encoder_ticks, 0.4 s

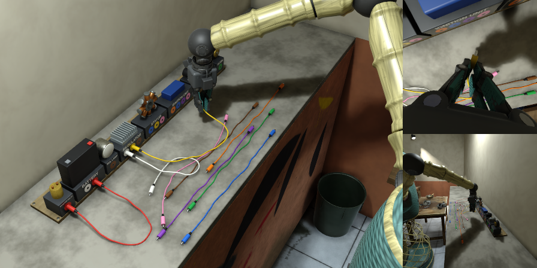R joints 145 46 20 97 -56 -67 66, 741 -457 1099, 1 -1 -100, -71 -71 0, 10. Torso joints 669. Base. Camera 289 648 2053, 28 -68 -67, -92 -38 0
3701,2570,2281,3152,1413,1290,2804,10,669,0,0,2048

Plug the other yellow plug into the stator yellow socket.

3615,2518,2392,3152,1404,1299,2566,0,669,0,0,2048
